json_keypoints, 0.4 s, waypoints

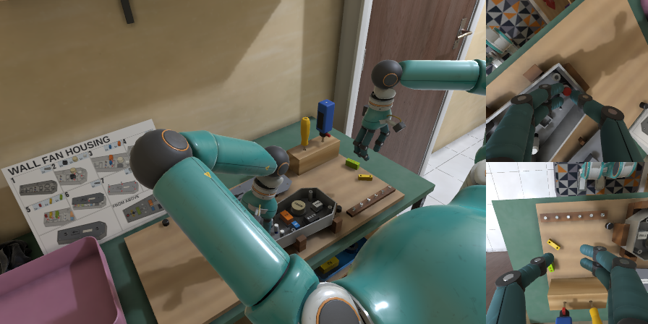R 415 -293 173, 0 1 -100, 0 100 1, 39, tips 0 -29 145, 12 28 147, -12 28 147. L 416 147 85, 4 34 -94, 70 66 27, 8, tips 0 13 146, 12 -13 147, -12 -12 146. Base. Camera -51 397 736, 70 -38 -60, -53 -85 -7
{"right": {"points": [415.3, -293.3, 293.0, 415.4, -322.2, 172.8, 415.3, -262.9, 173.2], "thumb": [0.0, -28.6, 145.3], "index": [11.5, 27.6, 146.8], "middle": [-11.5, 27.9, 146.7]}, "left": {"points": [411.9, 106.0, 197.8, 426.4, 156.8, 89.1, 406.5, 137.9, 81.4], "thumb": [0.0, 13.1, 145.9], "index": [11.5, -12.7, 146.7], "middle": [-11.5, -12.3, 146.4]}, "base": [0.0, 0.0, 0.000]}

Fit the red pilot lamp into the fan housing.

{"right": {"points": [415.5, -293.0, 292.9, 415.6, -322.0, 172.7, 415.4, -262.6, 173.1], "thumb": [0.0, -28.0, 145.3], "index": [11.5, 27.0, 146.7], "middle": [-11.5, 28.0, 146.6]}, "left": {"points": [411.7, 106.2, 193.7, 425.3, 155.9, 84.6, 407.3, 138.8, 77.6], "thumb": [0.0, 10.9, 144.7], "index": [11.5, -10.5, 145.9], "middle": [-11.5, -12.0, 146.4]}, "base": [-0.2, -0.2, 0.000]}
